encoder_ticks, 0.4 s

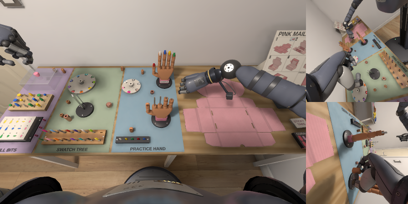R joints 62 55 -76 97 113 -48 -107, 538 -160 86, 51 27 -82, -46 89 0, 6, tips 17 32 106, 18 61 108, 7 44 68, -10 41 60, -21 40 55. L joints 84 77 -59 87 124 -101 -64, 439 409 324, 0 0 -100, -9 100 0, 14, tips 17 -26 106, 17 -68 108, 7 -44 74, -10 -40 66, -21 -39 60. Torso joints 693. Base. Head 0 56. Camera 120 0 590, 56 0 -83, 0 -100 0
2751,2673,1187,3149,3331,1498,834,6,17,32,106,18,61,108,7,44,68,-10,41,60,-21,40,55,3000,2921,1373,3042,3455,901,1320,14,17,-26,106,17,-68,108,7,-44,74,-10,-40,66,-21,-39,60,693,0,0,2048,2047,2686

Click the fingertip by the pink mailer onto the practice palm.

2801,2612,1223,3093,3401,1308,720,4,17,32,105,18,60,107,7,44,68,-10,41,60,-21,40,54,3000,2922,1373,3042,3455,901,1319,15,17,-27,106,17,-68,108,7,-44,74,-10,-40,66,-21,-39,60,693,0,0,2048,2047,2685
